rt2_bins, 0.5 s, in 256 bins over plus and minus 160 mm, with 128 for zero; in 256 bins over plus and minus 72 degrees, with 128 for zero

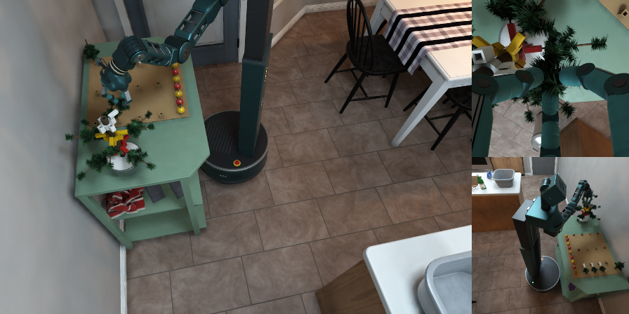R 299 572 1168, 16 -1 -99, -84 -53 -13, 19, tips 0 -17 151, 17 10 150, -15 9 151. Base. Camera -280 1257 2048, 10 -52 -85, -97 -23 2

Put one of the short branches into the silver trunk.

0 128 128 133 128 128 128 215 128 122 130 131 131 130 123 133 130 128 128 128
